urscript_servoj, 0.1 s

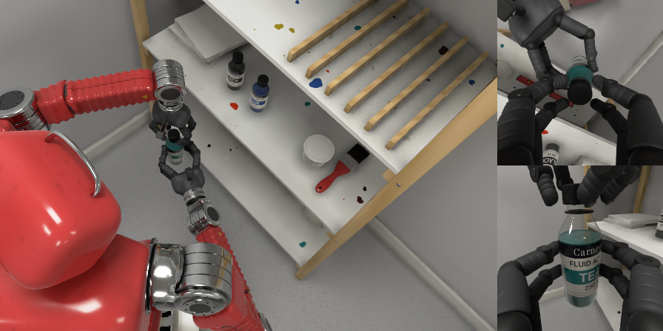R joints -5 23 -19 117 -29 -3 133, 515 -132 41, 91 42 -2, 42 -91 0, 43, tips 18 -29 146, 18 30 146, -18 30 146, -18 -29 146. L joints 90 -6 -78 75 -106 99 154, 519 -132 122, -1 1 -100, 24 97 0, 30, tips 18 23 147, 18 -23 147, -18 -23 147, -18 23 147. Torso joints 229. Camera -58 -247 1145, 44 -8 -90, 3 -99 11
servoj([-0.0810, 0.4044, -0.3400, 2.0362, -0.5025, -0.0473, 2.3258]) # right
rq_move(168) # right
set_thumb([0.018, -0.029, 0.146]) # right
set_index([0.018, 0.030, 0.146]) # right
set_middle([-0.018, 0.030, 0.146]) # right
set_ring([-0.018, -0.029, 0.146]) # right
servoj([1.5726, -0.0995, -1.3616, 1.3034, -1.8585, 1.7327, 2.6856]) # left
rq_move(195) # left
set_thumb([0.018, 0.023, 0.147]) # left
set_index([0.018, -0.023, 0.147]) # left
set_middle([-0.018, -0.023, 0.147]) # left
set_ring([-0.018, 0.023, 0.147]) # left
set_torso([0.229])

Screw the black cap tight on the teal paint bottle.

rq_move(198) # right
set_thumb([0.018, -0.003, 0.136]) # right
set_index([0.018, -0.008, 0.130]) # right
set_middle([-0.018, -0.008, 0.130]) # right
set_ring([-0.018, 0.008, 0.130]) # right
servoj([1.5729, -0.0991, -1.3614, 1.3047, -1.8583, 1.7329, 2.6861]) # left
rq_move(223) # left
set_thumb([0.018, 0.016, 0.147]) # left
set_index([0.018, -0.014, 0.147]) # left
set_middle([-0.018, -0.015, 0.147]) # left
set_ring([-0.018, 0.015, 0.147]) # left
